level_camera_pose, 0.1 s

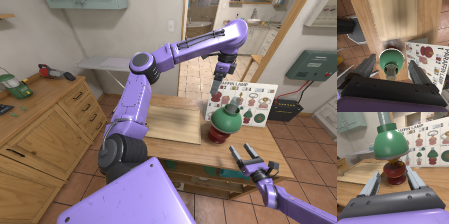R 357 546 279, -16 8 98, 99 0 16, 70. L 231 315 478, 0 100 0, 50 0 87, 90. Base. Head 57 46. Camera 687, 0 72 70, 100 0 0
R589637320484508598599500516070 L558579370500600500550500587090 B500500500 E500500

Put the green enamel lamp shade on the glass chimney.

done
